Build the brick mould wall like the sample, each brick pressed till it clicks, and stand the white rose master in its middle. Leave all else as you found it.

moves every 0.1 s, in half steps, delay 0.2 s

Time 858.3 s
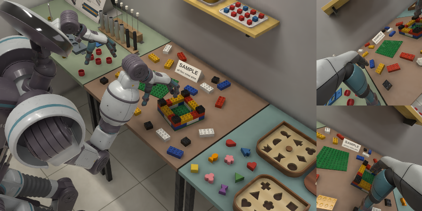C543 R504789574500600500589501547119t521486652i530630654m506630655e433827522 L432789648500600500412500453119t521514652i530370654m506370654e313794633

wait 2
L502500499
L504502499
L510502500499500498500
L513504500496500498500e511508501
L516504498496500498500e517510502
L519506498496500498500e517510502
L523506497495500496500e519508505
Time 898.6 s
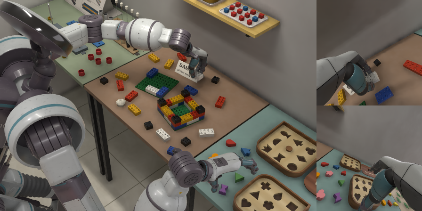C543 R566775455534593513587463533119t521486652i530630654m506630655e465825409 L548801630497600497430496429026t521465653i531419655m506418654e425752656

L397524549498486501500e403502534
L397524549498486501500e402500530
L401526546500488503500e405498525
L414528539500490503500e418496518
L442528527
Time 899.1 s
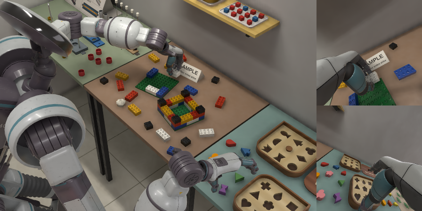C543 R566775455534593513587463533119t521486652i530630654m506630655e465825409 L518807644497600496440495420026t521465653i531420655m506418654e394753667

L471526515500496503500
L491516505
L498508501
hold
hold
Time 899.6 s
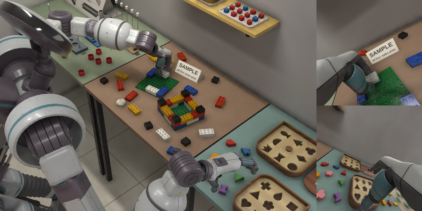C543 R566775455534593513587463533119t521486652i530630654m506630655e465825409 L510812647496600496443494418026t521465653i531420655m506418654e387753668

L496500498508498494500
L493502498516496488500
L493504498
hold
hold
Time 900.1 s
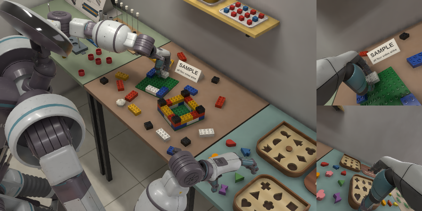C543 R566775455534593513587463533119t521486652i530630654m506630655e465825409 L509813647502600502444503417026t521465653i531420655m506418654e385754668

L502500499500500500500t504473491
L500500500
L498502501
L500504503
L498506501
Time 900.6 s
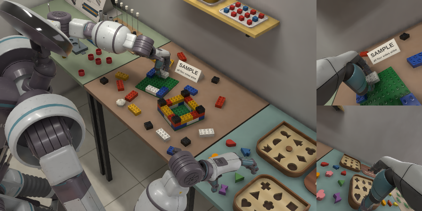C543 R566775455534593513587463533119t521486652i530630654m506630655e465825409 L509813647502600503444503417026t522465653i531420655m506418654e385754668

hold
L500504500
L502504503
L501510502
L500518500
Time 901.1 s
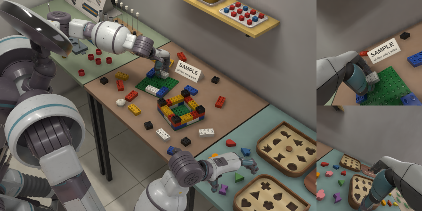C543 R566775455534593513587463533119t521486652i530630654m506630655e465825409 L509814648502600503444503417026t522465653i531420655m506418654e384754668

L500528500
L500534500
L500536500
hold
Lt503473492
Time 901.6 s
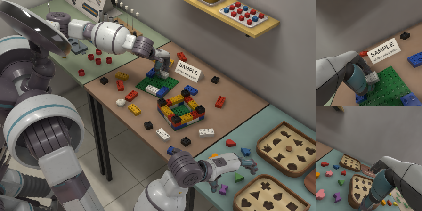C543 R565775454534593513587463533119t521486652i530630654m506630655e465825409 L509814648503600503444504417026t522465653i531420655m506418654e384755668

L498536501500500500500
hold
hold
L500522500t502479494i499515495m500507498
L500508500t501493499i500505499m500502500e501496502
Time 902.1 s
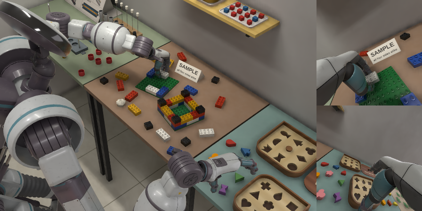C543 R565775454534593513587463533119t521486652i530630654m506630655e465825409 L509814648504600502444504417026t521465653i531420655m506418653e384755668

L499504498t500501500i500499500m500499500e501494502
L499502498
L499498498i500499500m500499500
L500494500t500500499m500499500
L504480502497502502500t500502500i500498500m500498500
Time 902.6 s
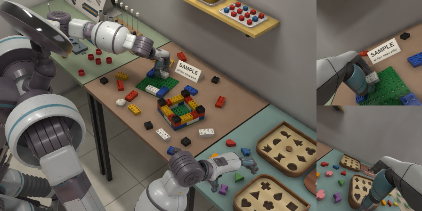C543 R566775455534593513587463533119t521486652i530630654m506630655e465825409 L509814648503600502444503417030t521467653i531418655m506417654e384754668

L508470504495504504500t500496500i499504499m501500500
L508474504t501485497i499512497m500504499
L503486500496502501500t502475494i499518495m500508498
Lt500503501i500499501m500499501
L500498500500500500500t499508503i500496502m500500501
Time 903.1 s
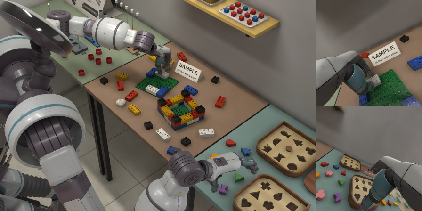C543 R566775455534593513587463533119t521486652i530630654m506630655e465825409 L510809648501600499442500418011t522455650i530428652m506419653e385752669

Lt499508504i500497503m500502502
Lm500508500
Lt500495500i500504500m500505500
L500504500t500496500m500505500
L500510500t501491498i500506498m500502499
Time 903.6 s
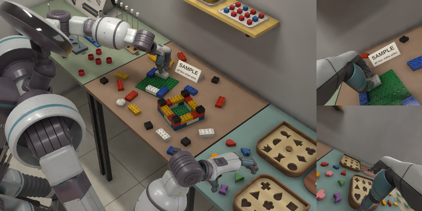C543 R566775455534593513587463533119t521486652i530630654m506630655e465825409 L510808648501600499442500418013t521459653i530427655m506425654e385752669

L500518500t502483495i500511496m500505498
L500526500t500501500i500499500m499500500
L500534503m500500501
L500546503i500495501m500501501e503508498
L498546501504500499500t500505502i500495502
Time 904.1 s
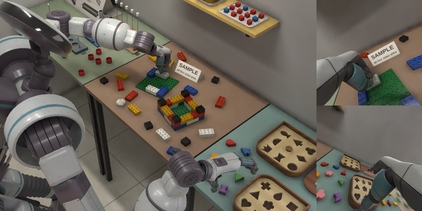C543 R565775454534593513587463533119t521486652i530630654m506630655e465825409 L510810648502600499442501418004t521453652i530431653m505427654e385754668

L497544500511500494500i500494502
L497544500512500493500t501506503
Lt501507503i500499500
Lt501508503i500502500
L499546506t502510503m501503499
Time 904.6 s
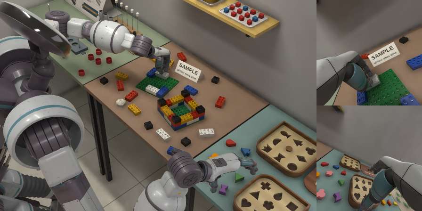C543 R565775454534593513587463533119t521486652i530630654m506630655e465825409 L510810647507600506442508419006t520452652i530425655m505426655e384754668

hold
L502538506t502511503
L504522505t502512503
L505506504t502512503m500503499
L504492502t502512503
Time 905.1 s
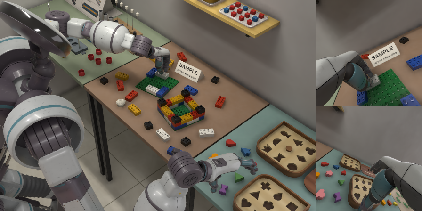C543 R565775454534593513587463533119t521486652i530630654m506630655e465825409 L510810648506600505442508419006t521454652i530428655m506428655e384754668

L503482498t502511503m499499500
L507478492500500500500
L523480480498502501500t500499499i500497499m500496500
L543492464500504503500t499498498i500494499m500493500e554500491
L563502447498506504500t499501498i500491500m500490500e576506484
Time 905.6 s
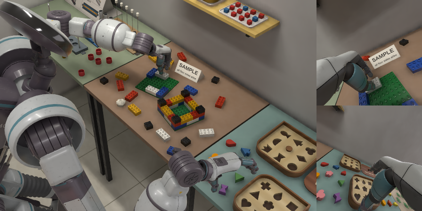C543 R566775455534593513587463533119t521486652i530630654m506630655e466825409 L513806646505600505442507419018t523465656i530427655m506428654e387753668

L577506433496508505500t499506498i500489500m500489500e592514475
L584508425495508504500t499509499i500489500m500489500e600514469
L586506424497508502500
L580508431497508502500
L571506438497508502500
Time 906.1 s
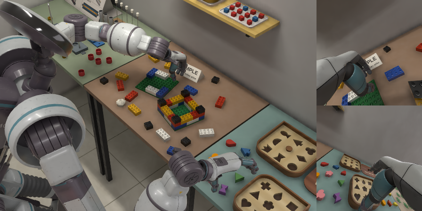C543 R566775455534593513587463533119t521486652i530630654m506630655e465825409 L530807631502600502437503422036t521470653i530414654m506414654e405755663

L553510454498506501500e556506472
L531512471500504500500
L513510487
hold
L501502502
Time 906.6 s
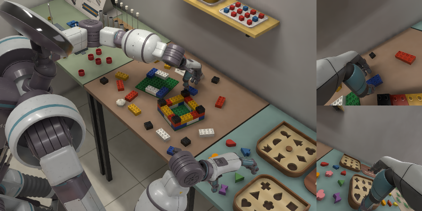C543 R566775455534593513587463533119t521486652i530630654m506630655e466825409 L544810618500600501433500426041t521472653i530411654m506411654e424758655

hold
hold
L500510500
L500518500
L498524501
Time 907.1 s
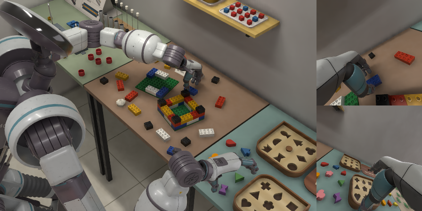C543 R566775455534593513587463533119t521486652i530630654m506630655e465825409 L544811618500600500433500426041t521472653i530411654m506411654e424759655

L498524501t500498500i500501500m500501500
L500520500t500495500i500504500m500505500
L500514500t500491500i500508500m500508500
L500508500t500489500i500510500m500510500
Lt500490500i500511500m500510500
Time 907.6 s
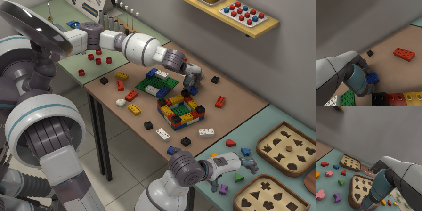C543 R566775455534593513587463533119t521486652i530630654m506630655e465825409 L544816618500600500433500426033t521468653i530415654m506416654e424761654

Lt501493498i500503499m500501499
Lt502482494i500509496m500503497
Lt503473490i500513494m501506496
Lt503475492i500515495
L500498500t503475492i499518495m501511497
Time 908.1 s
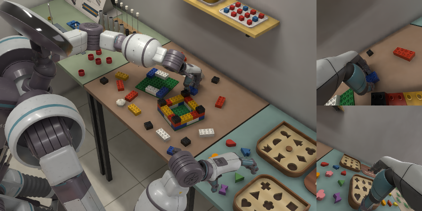C543 R566775455534593513587463533119t521486652i530630654m506630655e465825409 L544816618500600500433500426026t521464652i530418654m506417654e424762654

L498490501m500511497
L492482506
L476476521500496500500t502475492e478482517
L456474538500494500500e458480527
L437480556500492500500e436484534
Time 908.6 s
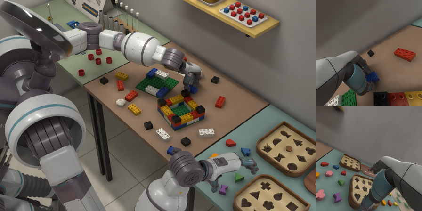C543 R566775455534593513587463533119t521486652i530630654m506630655e465825409 L543814619500600500433501426026t522464653i529418654m506418654e423761655

L426492564500490500500e423490534
L429500562500488500500e425490530
L442504549500490500500e437492523
L463510531
L481512517501498502500
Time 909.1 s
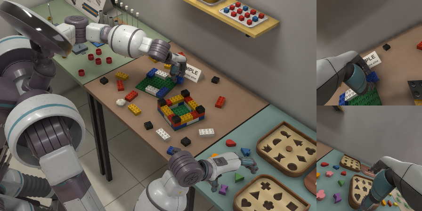C543 R566775455534593513587463533119t521486652i530630654m506630655e465825409 L525811635501600501440501420026t522464653i529418654m506418654e403757664

L493510508
hold
L500500500
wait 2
L497504502500502497500
L494506505500504497500
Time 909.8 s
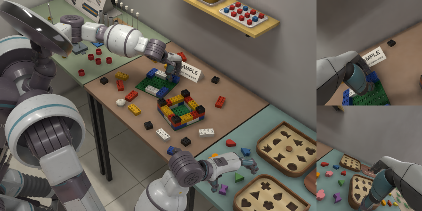C543 R566775455534593513587463533119t521486652i530630654m506630655e465825409 L522813637501600501441501419026t522464653i529418654m506418654e401757664

L492506503
L497506500
L502506499
L504506502
L501512502
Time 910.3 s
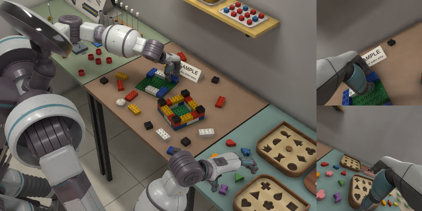C543 R566775455534593513587463533119t521486652i530630654m506630655e465825409 L521814638502600502440502420026t522464653i529418654m506418654e398757665

L500520500
L500532500
L500540500t501475492
L498542501t503474492m501509497
hold
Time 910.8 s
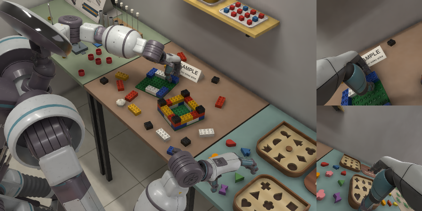C543 R565775455534593513587463533119t521486652i530630654m506630655e465825409 L522814638503600502440503420025t521464652i529418654m506419654e399758665

hold
L500522500t501487497i500509498m500505499
L500506500t499500500i500501500m499500500e501494502
L499502498t500501500i500499500
L499502498m500499500
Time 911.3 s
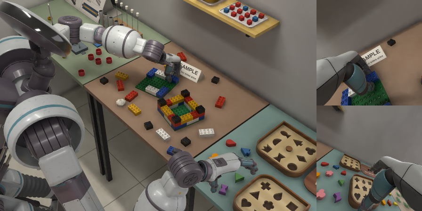C543 R566775455534593513587463533119t521486652i530630654m506630655e465825409 L522814638502600501440502420026t521465653i529418654m506418654e398758665

L499498498t500500499i500499500
L500490500i500499500m501499500
L504478502497496500500t500501500i500498500m500498500
L506468505496492501500t500502501i501501500m500501500
L505474504497494502500i501505500m500506500
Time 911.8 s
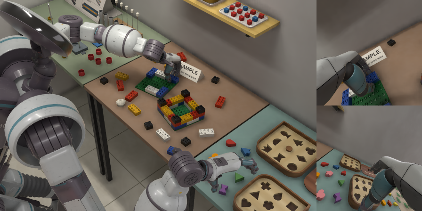C543 R566775455534593513587463533119t521486652i530630654m506630655e465825409 L522812638502600501441502420031t521467652i529416654m506416654e399757665

L503484500497498502500i500509500m500509500
Li500511500m500510500
Lt501488498i500505499m500501499
Lt500498500i500501500m500501500
Lt500496500i500501500m500502500
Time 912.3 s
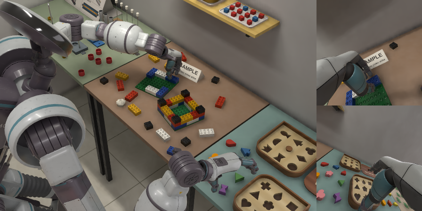C543 R566775455534593513587463533119t521486652i530630654m506630655e465825409 L523808638501600498443499418021t521467653i530426654m506426654e400756665

Lt500498501i500502501
L500504500
L500508500t500495500
L500518500t500494500
L501526502t501491498i500506498m500503499
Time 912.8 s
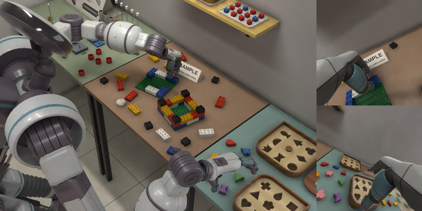C543 R566775455534593513587463533119t521486652i530630654m506630655e465825409 L523809638501600499443499418013t522461653i530427655m506428654e400756665

L501530502t500499500i500500499m500500501e499506498
L498540501t501497499i500502499m500499500
L497542500504500499500t501493498i500504499m500501500
L496540498512500493500m500501500
L496538498512498493500
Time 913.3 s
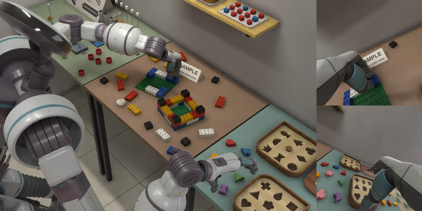C543 R565775454534593513587463533119t521486652i530630654m506630655e465825409 L523811638502600500442501418010t520459653i530428654m506428653e400757664

L497538500508498497500
hold
hold
L500522503i499504499
L501506502t502496500i499502499m500501500
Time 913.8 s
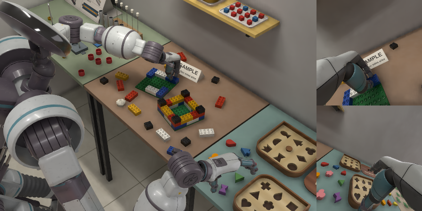C543 R565775454534593513587463533119t521486652i530630654m506630655e465825409 L522811638506600506443509418010t520458652i530428655m505427654e400758664

L501490502498500501500t502499500i500499499m500499500
L500478500t502501501i500497500m500497501e501484504
L500470500t501503501i500495501
L499466496500500500500
L500460477t500505500i500494500m500495500
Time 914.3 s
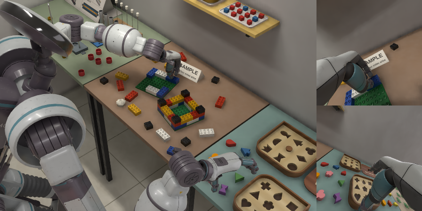C543 R566775455534593513587463533119t521486652i530630654m506630655e466825409 L523807638506600506443508418013t521458653i530426654m505425655e400755665

L502452456t500508500i500492500m500492500
L503460425498498501500t500511500i500490500m500490500e544494489
L500478399t500510500i500491500m500491500e558502481
L501494386501498502500i500494500e569512472
L502498385501498502500e574516466
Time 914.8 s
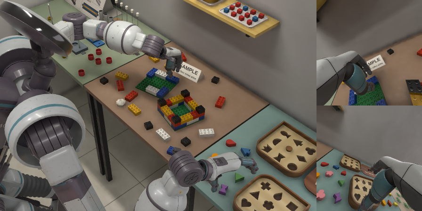C543 R566775455534593513587463533119t521486652i530630654m506630655e466825409 L522798623505600505444507418035t521470653i530415655m505414655e408754663

L502502385500498503500e578520460
L501502386500498503500e580520456
L500502384500498503500e584500455
L502498385e588464457
L502496385500498500500e593436457
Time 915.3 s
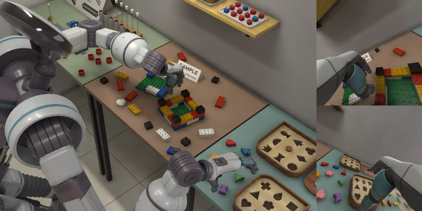C543 R566775455534593513587463533119t521486652i530630654m506630655e466825409 L522797592505600505446507416041t521472653i530412655m505412655e428758653

L501498386498496501500e595424450
L501500386e595420440
L502498388500498503500e595412430
L501498386500498503500e592414419
L502496385498498501500e586414411
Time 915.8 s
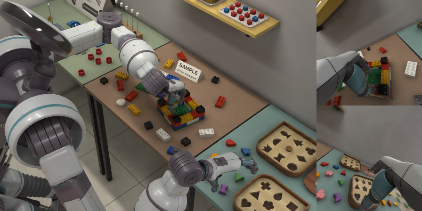C543 R566775455534593513587463533119t521486652i530630654m506630655e466825409 L522797562504600505448507415041t521472653i530412655m505412655e453738638

L502496385498498501500e580408404
L501500386498498501500e574406393
L501506386498498501500e567410380
L500516394498498501500e554440390
L502538423e539494420
